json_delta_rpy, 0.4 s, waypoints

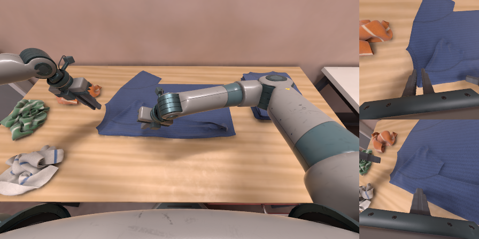R 482 165 863, 23 52 -82, 14 -86 -50, 0. L 559 387 912, 17 -14 -97, -2 -99 14, 15. Base. Head 0 55. Camera 127 3 1427, 57 0 -82, 0 -100 0

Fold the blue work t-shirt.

{"right": {"position": {"x": 0.7, "y": -58.8, "z": 20.2}, "rotation": {"roll": -1.2, "pitch": 1.1, "yaw": -0.1}}, "left": {"position": {"x": 63.3, "y": -24.4, "z": 16.2}, "rotation": {"roll": 2.3, "pitch": -6.3, "yaw": 0.4}, "grip": 0.21}, "base": {"forward": -0.4, "left": 0.2, "turn_left": 0.0}, "head": {"pan": 0.1, "tilt": 0.0}}
